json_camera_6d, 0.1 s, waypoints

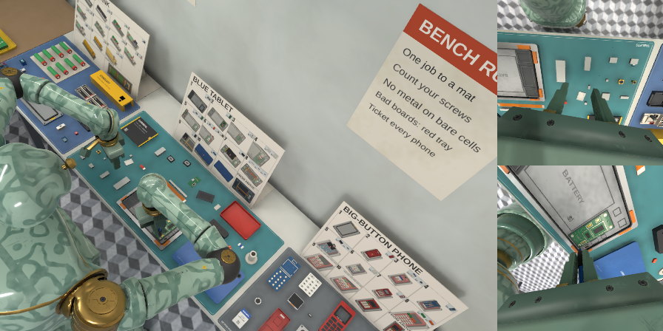R -282 203 1271, -7 66 75, 89 -30 35, 11. L -456 -18 1359, -15 53 84, -59 -73 35, 43. Base. Camera 1282, 15 -53 -84
{"right": {"position": [-0.282, 0.203, 1.271], "rotation": [-0.453, -0.688, 0.567, 0.889, -0.296, 0.350], "gripper": 0.011}, "left": {"position": [-0.456, -0.018, 1.359], "rotation": [-0.796, 0.436, -0.421, -0.586, -0.729, 0.353], "gripper": 0.043}, "base": [0.000, 0.000, 0.000]}

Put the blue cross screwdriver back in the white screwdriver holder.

{"right": {"position": [-0.282, 0.205, 1.273], "rotation": [-0.357, -0.718, 0.597, 0.930, -0.214, 0.299], "gripper": 0.000}, "left": {"position": [-0.456, -0.018, 1.360], "rotation": [-0.796, 0.435, -0.422, -0.586, -0.729, 0.354], "gripper": 0.043}, "base": [0.000, 0.000, -0.001]}
